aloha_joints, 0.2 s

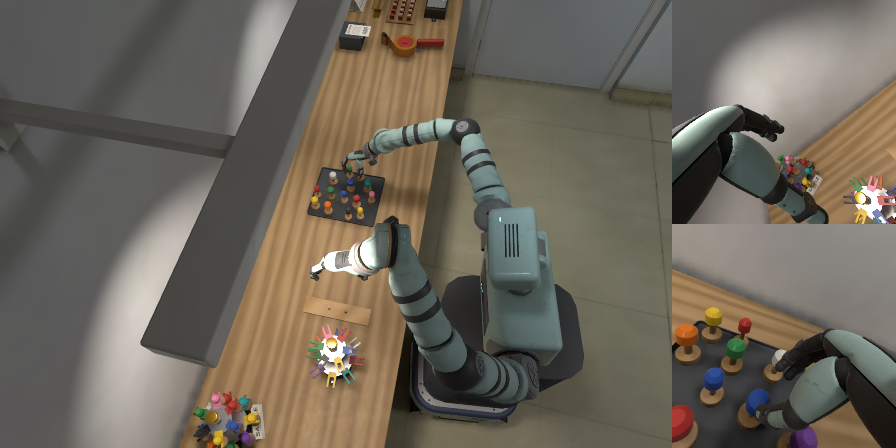R joints 63 96 -80 81 126 -27 23, 538 -537 108, 14 35 -93, 92 -38 0, 39, tips 13 13 104, 18 65 105, 3 65 105. L joints 151 46 -82 49 149 -131 85, 486 111 641, 0 0 -100, -100 0 0, 81, tips 13 10 103, 18 -89 104, 3 -90 105. Torso joints 224. Base. Camera 405 470 1498, 11 -49 -87, -99 -11 -6
[2.628, 0.796, -1.439, 0.858, 2.597, -2.278, 1.476, 1.00, 0.013, 0.010, 0.103, 0.018, -0.089, 0.104, 0.003, -0.090, 0.105, 1.091, 1.676, -1.390, 1.406, 2.202, -0.472, 0.396, 0.49, 0.013, 0.013, 0.104, 0.018, 0.065, 0.105, 0.003, 0.065, 0.105, 0.224, 0.000, 0.000, 0.000]

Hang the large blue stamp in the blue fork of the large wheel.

[2.629, 0.798, -1.439, 0.860, 2.598, -2.279, 1.476, 1.00, 0.013, 0.010, 0.103, 0.018, -0.089, 0.104, 0.003, -0.090, 0.105, 1.064, 1.629, -1.402, 1.390, 2.160, -0.413, 0.401, 0.46, 0.013, 0.015, 0.104, 0.018, 0.064, 0.105, 0.003, 0.064, 0.105, 0.224, 0.000, 0.000, 0.000]
